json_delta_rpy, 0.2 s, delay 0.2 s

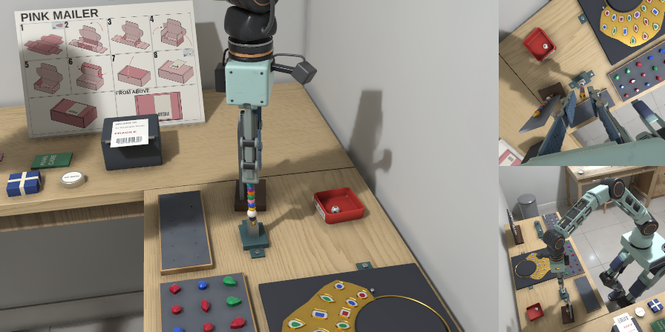R 597 58 154, -1 0 -100, -39 -92 1, 30. Base. Camera 404 -637 594, 22 82 -52, 96 -27 -2

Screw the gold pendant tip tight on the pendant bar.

{"arm": {"position": {"x": 0.4, "y": 0.4, "z": -0.4}, "rotation": {"roll": 0.3, "pitch": 0.2, "yaw": 22.6}}}
